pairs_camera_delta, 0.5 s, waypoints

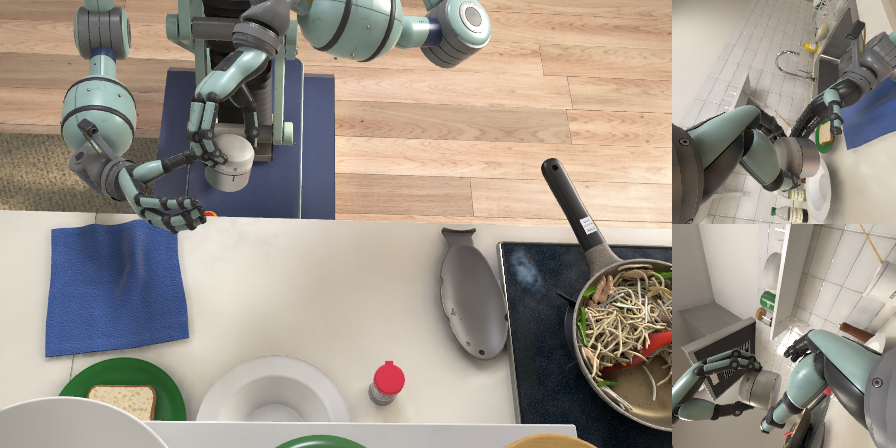R -200 -64 1018, 95 -23 -20, 3 72 -69, 96, tips 15 -9 124, 21 102 125, 4 102 125, -12 102 122. L -146 -102 988, 13 93 33, 76 -31 57, 55, tips 16 -13 124, 21 -82 125, 4 -83 125, -12 -76 122. Camera 1112, 7 -44 -90

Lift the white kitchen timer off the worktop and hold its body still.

R: position x=+38 y=-13 z=-10 rotation rx=-0.6 ry=+0.2 rz=-0.1 grip=-15 thumb thumb_x=+0 thumb_y=+7 thumb_z=+0 index index_x=+0 index_y=-5 index_z=+0 middle middle_x=+0 middle_y=-6 middle_z=+0 ring ring_x=+0 ring_y=-5 ring_z=+0 | L: position x=+0 y=-1 z=+0 rotation rx=+0.0 ry=+0.0 rz=+0.0 grip=-15 thumb thumb_x=+1 thumb_y=-34 thumb_z=-9 index index_x=-1 index_y=+20 index_z=-3 middle middle_x=+0 middle_y=+14 middle_z=-3 ring ring_x=+0 ring_y=+0 ring_z=+0
